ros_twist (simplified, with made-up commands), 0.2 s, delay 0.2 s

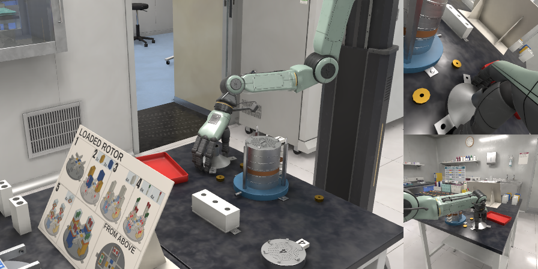R 543 -175 19, 0 0 -100, 100 9 0, 100, tips 19 0 149, 27 118 150, 5 119 150, -17 114 146. Base. Camera 1739 798 749, -70 -61 -38, -66 76 0

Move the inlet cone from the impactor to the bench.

twist: {linear: {x: 0.000, y: 0.000, z: 0.000}, angular: {x: 0.00, y: 0.00, z: 0.00}}
gripper: {position: 0.110}
thumb: {thumb_x: 0.000, thumb_y: -0.029, thumb_z: -0.003}
index: {index_x: 0.000, index_y: 0.016, index_z: -0.003}
middle: {middle_x: 0.000, middle_y: 0.018, middle_z: 0.000}
ring: {ring_x: 0.000, ring_y: 0.028, ring_z: 0.000}
cmd_vel: {linear: {x: 0.000, y: 0.000}, angular: {z: 0.00}}
